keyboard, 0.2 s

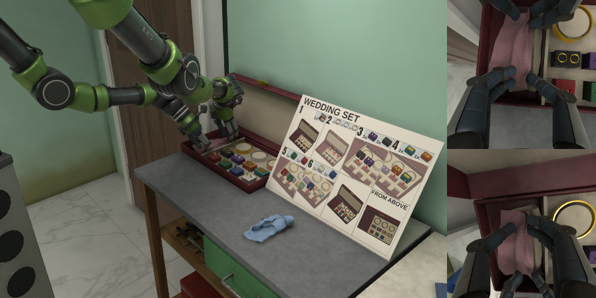R -10 670 1351, 14 97 22, 62 8 -78, 18, tips 0 -18 145, 12 17 147, -12 17 147. L -93 671 1284, 34 87 37, 62 9 -78, 18, tips 0 18 145, 12 -17 146, -12 -17 146. Camera 1514, -2 47 88, 100 4 0

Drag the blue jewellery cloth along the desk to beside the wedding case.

R> a1 r4 s1 z3 L> a2 r3 s1 z3
